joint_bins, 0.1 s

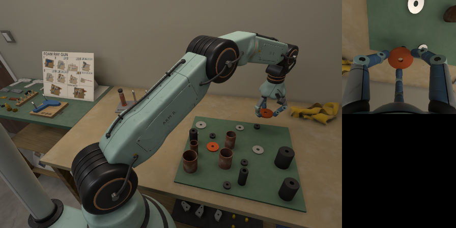R joints 37 53 53 4 69 -111, 525 -403 127, 0 -1 -100, 30 95 -1, 54, tips 0 -32 147, 33 19 146, -30 18 147. Torso joints 300. Base. Camera -204 -253 664, 73 29 -62, 30 -95 -9

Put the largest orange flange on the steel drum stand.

121 123 137 127 124 135 70 128 128 128 128 128 128 128 128 128 128 128 128 128
